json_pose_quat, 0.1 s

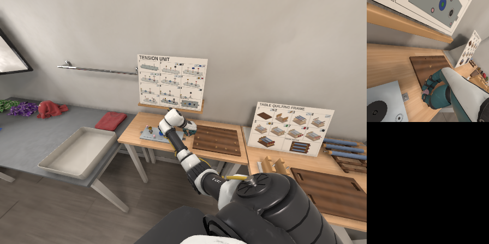R 481 -415 881, 0 0 -100, -16 -99 0, 5, tips 15 36 124, 24 56 126, 7 56 125, -10 42 56, -22 42 51. Base. Head -37 41. Camera 70 -54 1483, 59 -45 -67, -60 -80 1
{"arm": {"position": [0.481, -0.415, 0.881], "rotation": [0.000, -0.997, 0.083, 0.000], "gripper": 0.005, "thumb": [0.015, 0.036, 0.124], "index": [0.024, 0.056, 0.126], "middle": [0.007, 0.056, 0.125], "ring": [-0.010, 0.042, 0.056], "little": [-0.022, 0.042, 0.051]}, "base": [0.000, 0.000, 0.000], "head": [-0.642, 0.719]}

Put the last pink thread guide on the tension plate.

{"arm": {"position": [0.503, -0.371, 0.870], "rotation": [0.001, -0.997, 0.081, -0.002], "gripper": 0.000, "thumb": [0.016, 0.047, 0.121], "index": [0.022, 0.049, 0.123], "middle": [0.006, 0.051, 0.123], "ring": [-0.010, 0.042, 0.057], "little": [-0.021, 0.041, 0.052]}}
